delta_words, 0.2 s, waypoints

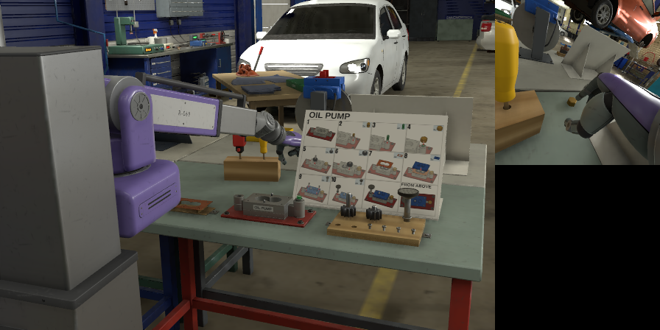R 134 469 1782, 8 90 42, 84 -29 45, 23, tips 15 18 122, 15 77 123, 6 36 87, -8 31 78, -18 32 70. Base. Camera 563, -1 27 96, 100 3 0

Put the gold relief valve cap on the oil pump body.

R right 40 down 20 away 30 tipaway 5 cw 16 tipleft 9 close 1t500501500i500500500m500500500r500500499l500500500
